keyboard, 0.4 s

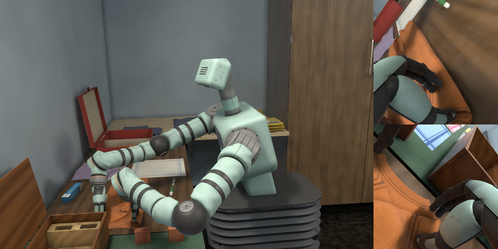R -325 597 1112, 1 100 -1, 5 -1 -100, 36, tips 12 15 104, 18 63 105, 4 64 106. L -207 597 1114, -1 100 0, 6 0 -100, 36, tips 13 -15 104, 18 -64 105, 3 -64 105. Base. Camera 625, -1 23 97, 100 3 0

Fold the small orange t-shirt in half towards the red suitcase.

R> a1 f13 w3 L> a1 f12 w2
